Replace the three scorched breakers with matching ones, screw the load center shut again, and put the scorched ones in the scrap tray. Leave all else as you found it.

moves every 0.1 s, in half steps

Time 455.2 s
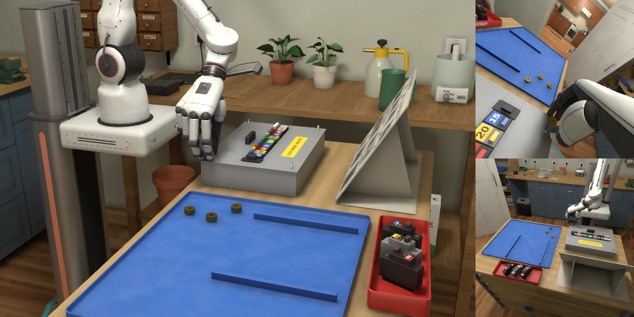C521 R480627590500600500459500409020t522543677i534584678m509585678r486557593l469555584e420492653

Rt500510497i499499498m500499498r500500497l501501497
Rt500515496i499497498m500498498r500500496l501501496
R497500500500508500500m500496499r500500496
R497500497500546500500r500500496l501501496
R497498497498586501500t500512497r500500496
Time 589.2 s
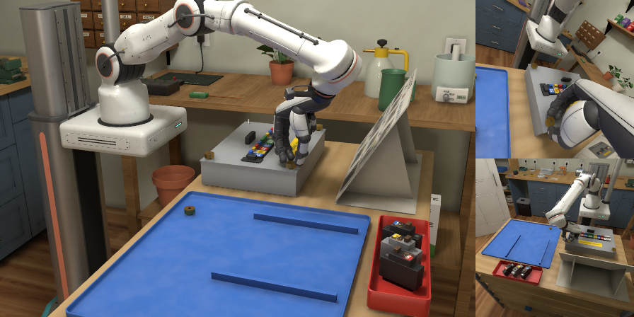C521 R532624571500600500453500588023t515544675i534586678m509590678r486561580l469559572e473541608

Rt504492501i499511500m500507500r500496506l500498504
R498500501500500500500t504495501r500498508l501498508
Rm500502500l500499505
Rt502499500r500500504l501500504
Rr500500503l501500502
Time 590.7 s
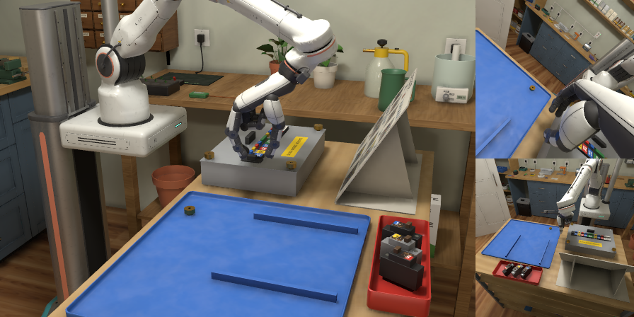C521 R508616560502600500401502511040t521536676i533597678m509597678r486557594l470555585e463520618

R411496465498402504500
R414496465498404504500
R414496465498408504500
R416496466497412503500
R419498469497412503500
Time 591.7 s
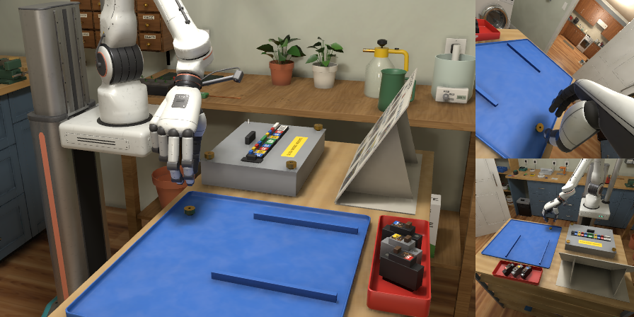C521 R470625544500600501478501402040t521536676i533597678m509597678r486557594l470555585e424494641

R496568501
R498546501
R498522501
R498506501
hold
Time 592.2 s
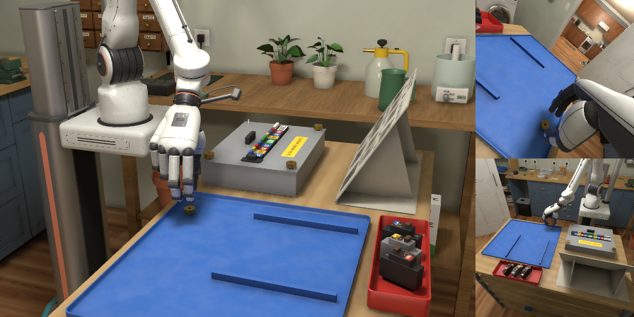C521 R470634544500600500479500402040t521536676i533597678m509597678r486557594l470555585e427496635

hold
hold
R500518500
R502536499t500502500i500499500m500497500
R500544497499502498500t501502500i500500501m500499500
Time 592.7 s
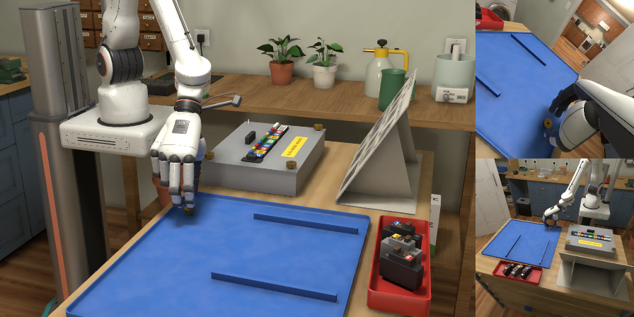C521 R470639543500600500479500402039t521537676i533597678m509596678r486557594l470555585e430497632

R499538498t501509499i500496500m500496499r500500497l500500498
R498532501t500501500i500497500m500499500r499500500l500500501
R500522503t501507499i500496499m500495499r500500499l500500499
R500510503t500497501i500499500m500500501r500500502l500500501
Ri500501500
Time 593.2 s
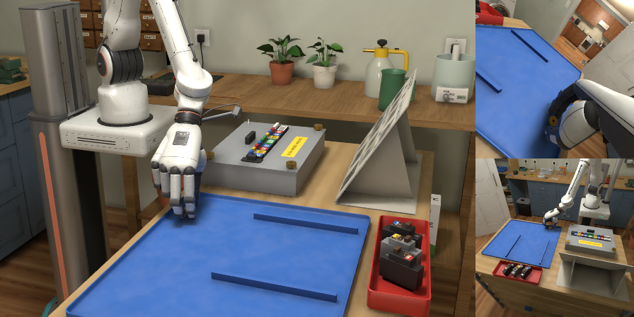C521 R470645543501600500478500402030t521542676i533593678m509593678r486557593l470555584e433499628

Rt500502500i500498500m500499500r500500499l500500499
Rt501506499i500496500m500497499r500500496l501501496
hold
Rt501511498i499495499m500495499r500500496l501501496
R498502501t501511497i499494498m500494498r500500496l501501497
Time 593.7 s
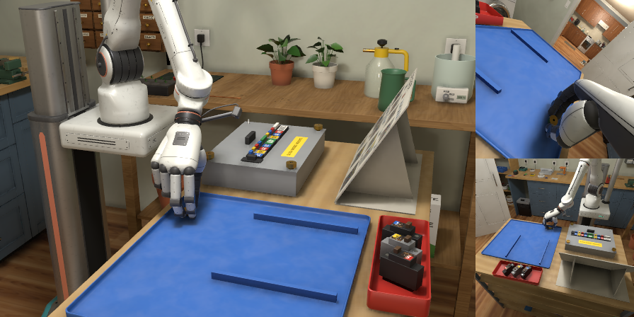C521 R470645543501600499478499402020t522548675i533589677m509590677r486557589l470557580e433499628

Rt500506499i500496499m500496499r500500496l501501497
Rt500504499m500496499r500501496l500501497
Rt500507498i500497499m500494498r500501496l500501497
Rr500501496l500501497
Rt500508498i499496500m499493498r499501496l500501497
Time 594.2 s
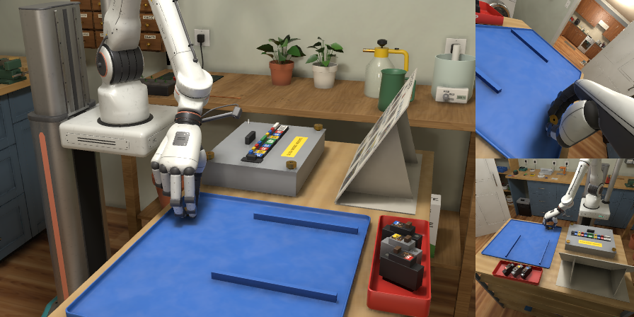C521 R470645543501600499478500402017t523549675i533587676m509589677r486558583l470558575e433499628

Rl500501497
Rr499502498
Rt500510497m500493498
R497498503
R497480503t500511497i500497499r500502499
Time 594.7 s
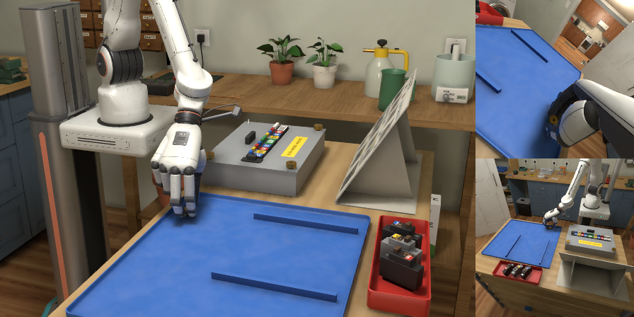C521 R470645543500600499478500402017t522549675i533586678m509588677r486560580l469559572e433499628

R498456501
R498430501
R500414503
R500408503
R504412507501498502500
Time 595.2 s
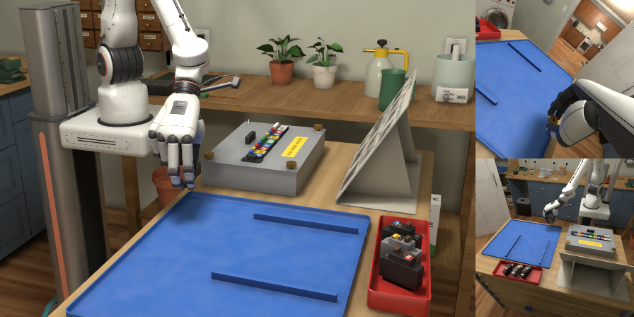C521 R470626544501600499478499402017t522549675i533586677m509589678r486561580l469559572e424494639

R518432534501494502500
R534456565503488500500
R543480589503486500500t499510497i499496499m500492497
R548494598501484502500
R551500601501484502500
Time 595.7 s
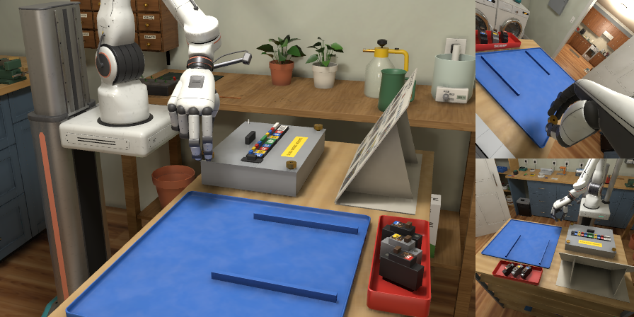C521 R480616564500600498490498401017t522549675i533586677m509589678r486561580l469559572e416492652

R551500598503484500500
R551502601504482499500
R551502601504482499500
R549502599504484499500
R551500598504484499500
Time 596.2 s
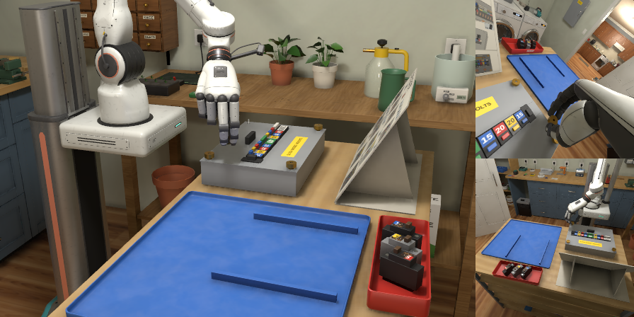C521 R493616588500600498503498400017t522549675i533586677m509589678r486561580l469559572e411491657

R552500600504482499500
R551502601504482499500
R548502601504484499500
R545502603506482500500
R536500605506482500500
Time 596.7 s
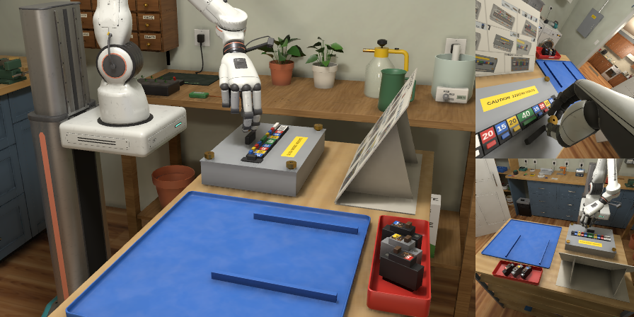C521 R507616619500600498520498402017t522549675i533586677m509589678r486561580l469559572e412491657

R527500607504482499500
R516500609504482499500
R506500610504482502500
R496500610504484502500
R489502611506484500500
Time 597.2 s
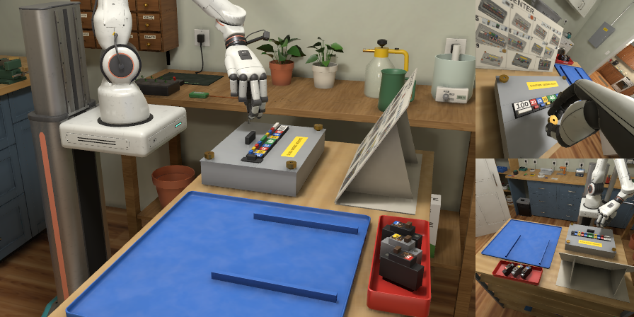C521 R509616649500600498534498406017t522549675i533586677m509589678r486561580l469559572e413491658

R488508607506484500500
R487514597504484502500
R492524565504488502500
R495532528
R500524506
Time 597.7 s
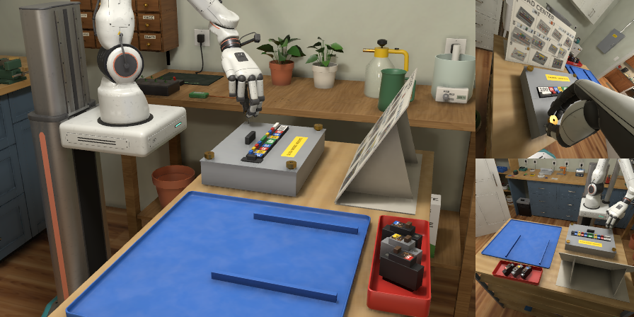C521 R507622667500600498543499410017t522549675i533586677m509589678r486561580l469559572e416492660

R500508500
R499500498
hold
Ri500497499m500491496
hold
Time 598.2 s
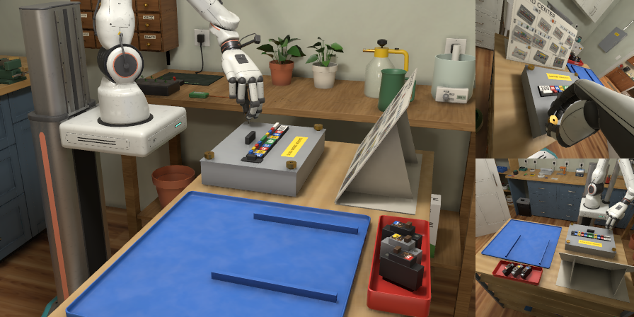C521 R507622667500600500543500410017t522549675i533586677m509589678r486561580l469559572e417492660

hold
hold
hold
R499500496
hold
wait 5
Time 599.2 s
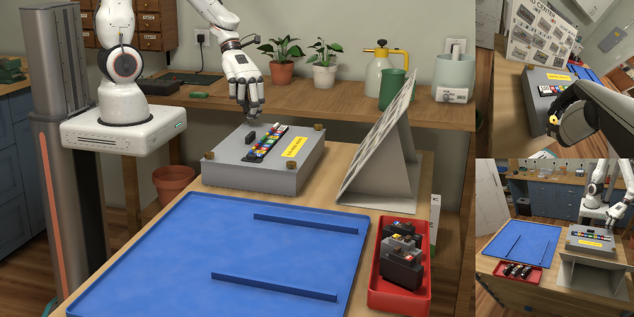C521 R507623667500600500543500410017t522549675i533586677m509588677r486561580l469559572e417492660

R501498507
R503498516
R501502510
R499506498
R498506494
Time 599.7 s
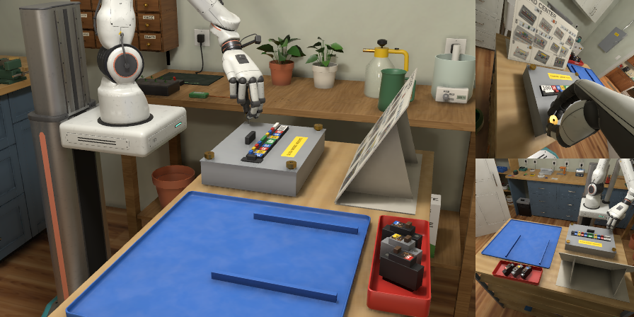C521 R508623669500600500543500410017t522549675i533586677m509588677r486561580l469559572e419492661

R498504494
R498504494
R498504494
R497506497
R499506498
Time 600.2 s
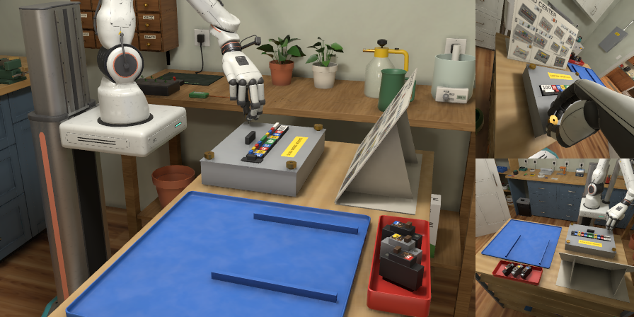C521 R508624668500600500543500410017t522549675i533585677m509588677r486561580l469559572e419492661

R499506498
hold
hold
R497500500
R498494501
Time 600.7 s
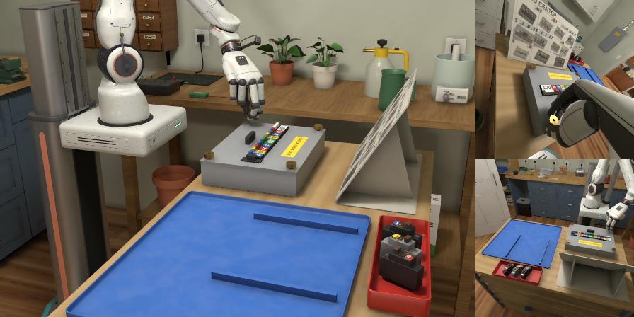C521 R508624668500600500543500410017t522549675i533585677m509588677r486561580l469559572e419492661

R500496500
R502500499
hold
R500500500
R498500501
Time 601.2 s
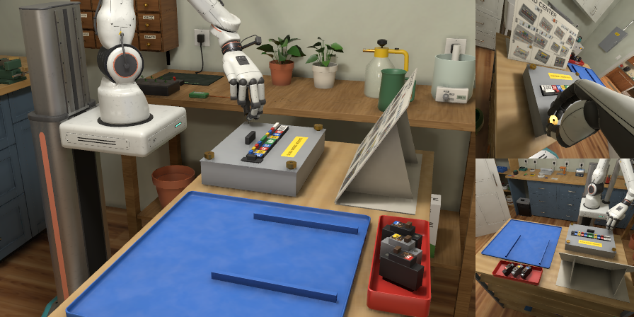C521 R508624668500600500543500410017t522549675i533585677m509588677r486561580l469559572e419492661

R497500500
hold
R496500498
hold
R497500497
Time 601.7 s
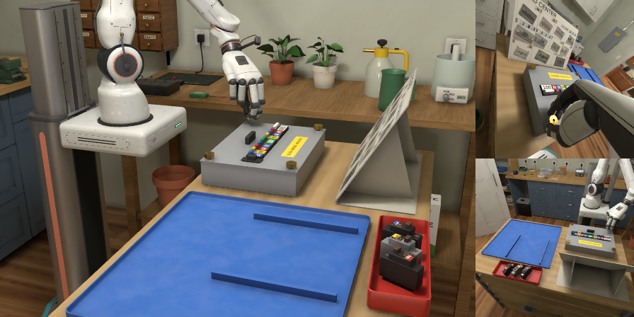C521 R508624668500600500543500410017t522549675i533585677m509588677r486561580l469559572e419492661

R499500496
Rt500511497i500499500m499491497
R500500497
R502500499
R500502500
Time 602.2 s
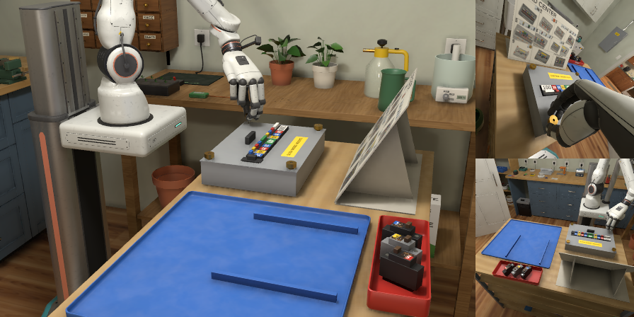C521 R508624668500600500543500410017t522549675i534586678m509588677r486561580l469559572e419492661

R499504498
R499504498
hold
hold
R497498500
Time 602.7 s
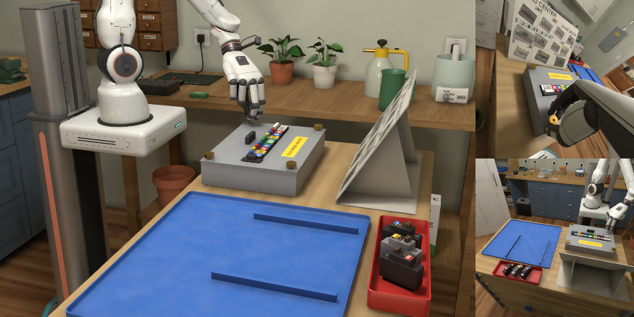C521 R508624668500600500543500410017t522549675i534586678m509588677r486561580l469559572e419492661

R499494498
R500498497
hold
R500502500
hold
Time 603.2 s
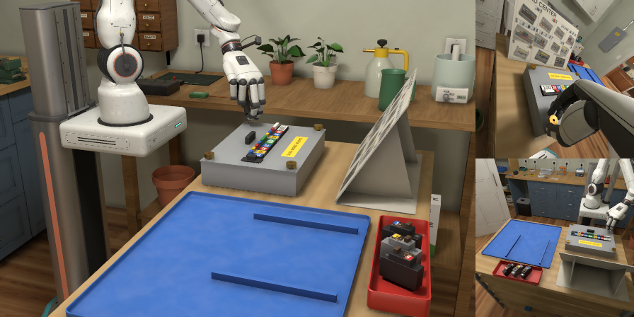C521 R508624668500600500543500410017t522549675i534586678m509588677r486561580l469559572e419492661

R498500501
R496500501
hold
R496500498
R496500495
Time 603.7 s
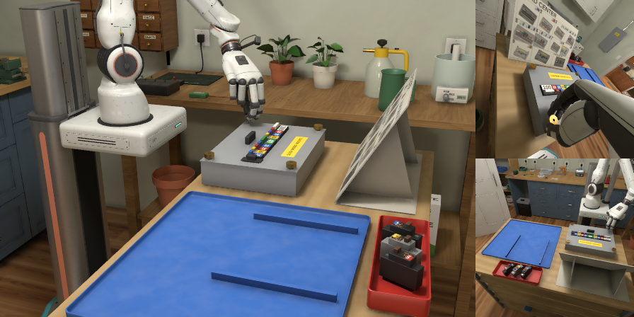C521 R508624669500600500543500410017t522549675i534586678m509588677r486561580l469559572e419492661

hold
R500500494
hold
R503498497
R504498499
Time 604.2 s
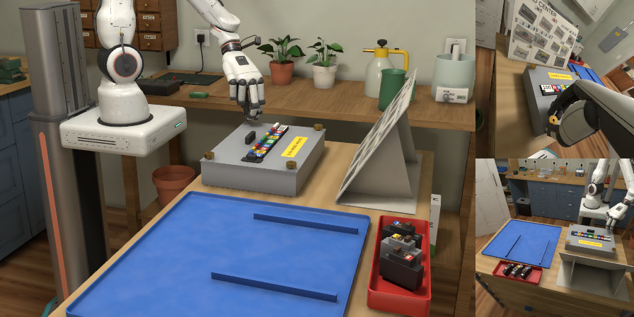C521 R508624668500600500543500410017t522549675i534586678m509588677r486561580l469559572e419492661

R503498500
R501498502
R498498501
R496500501
R494500500
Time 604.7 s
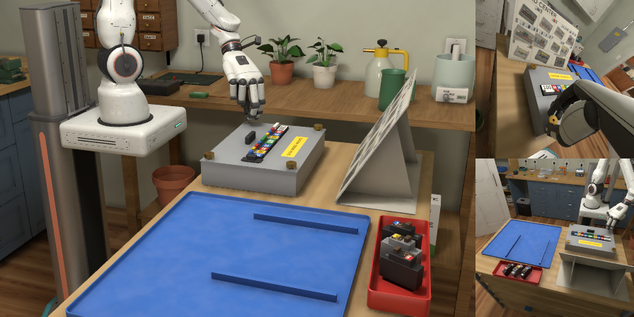C521 R508624669500600500543500410017t522549675i534586678m509588677r486561580l469559572e419492661

R493500498
R496500495
R498498494
R500498494
R503498495
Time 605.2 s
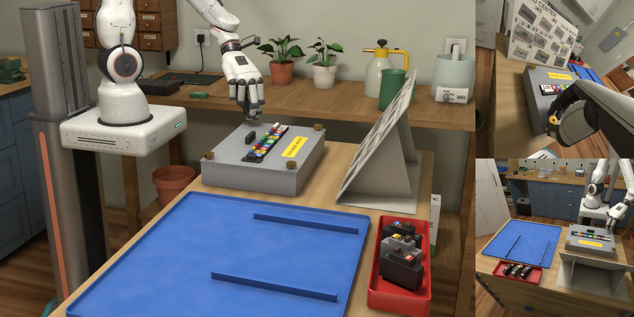C521 R507624668500600500543500410017t523549675i534586678m509588677r486561580l469559572e418492661

R505500496
R504500499
R502502499
R497502500
R497502500
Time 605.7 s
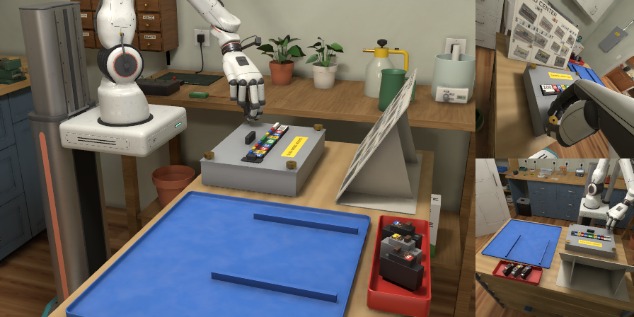C521 R508624668500600500543500410017t523549676i534586678m508588677r486561580l469559572e419492662

hold
R499500498
hold
Rt498511496
R499502498
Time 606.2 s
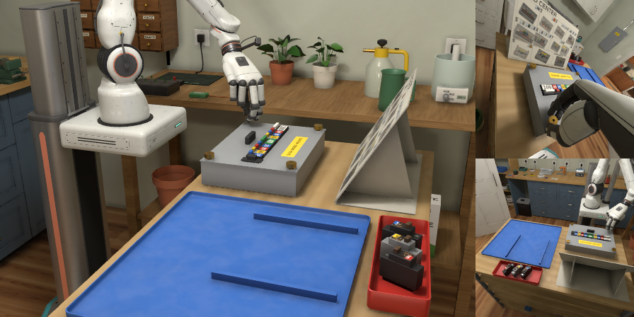C521 R508625668500600500543500410017t522549675i534586678m508588677r486561580l469559572e419492662

R499506498
R499508498
R499506498
R499504498
hold
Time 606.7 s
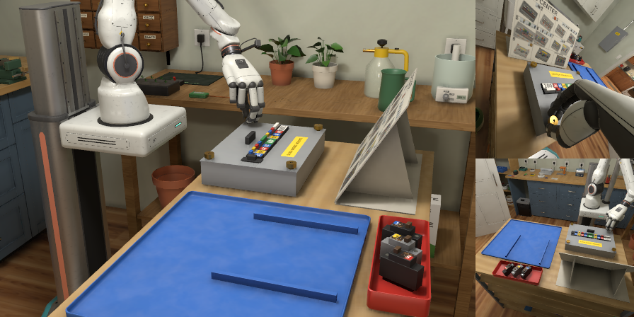C521 R507627668500600500543500410017t521548675i534585677m508587677r486561580l469559572e421492662

Rt500512497i499496498
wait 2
R502486499
R502476499
R503482497
hold
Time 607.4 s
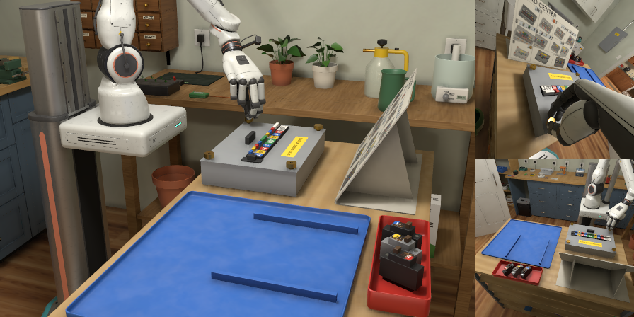C521 R508624668500600500543500410008t521554674i533582676m508585676r486561580l469559572e419492661

R499502498t501503499m500497499
R500502500t501505499
R498502501m500496499
R497502503
R494502502i500499500
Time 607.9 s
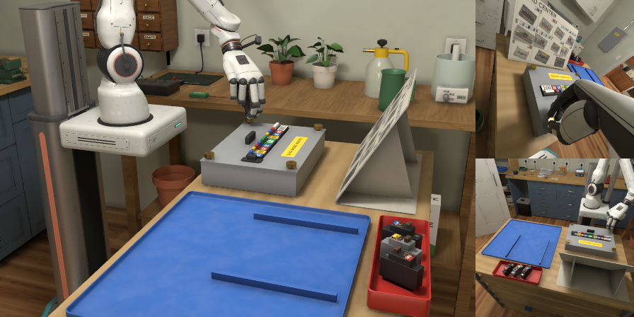C521 R508624668500600500543500410006t521556674i533581676m509585677r486561580l469559572e419492661

R492502499
R493502495
R495502494
R498502494
R500502494
